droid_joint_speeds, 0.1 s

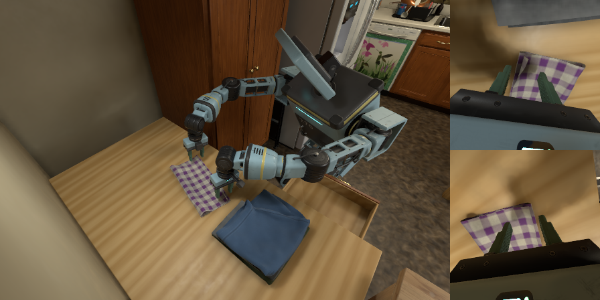R joints 128 23 -100 57 96 -82 122, 684 -210 840, 8 0 -100, -100 -4 -8, 52. L joints 124 4 -92 47 -90 86 -45, 673 56 844, 7 -1 -100, 100 3 7, 52. Torso joints 316. Base. Camera 936 565 1644, -34 -64 -69, -87 49 -2

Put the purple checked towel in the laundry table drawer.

[-0.12, 0.01, 0.00, 0.00, -0.07, 0.11, 0.01, 0.53, -0.12, 0.00, -0.04, 0.00, -0.06, -0.12, 0.01, 0.53, 0.000, 0.000, 0.000, 0.00]
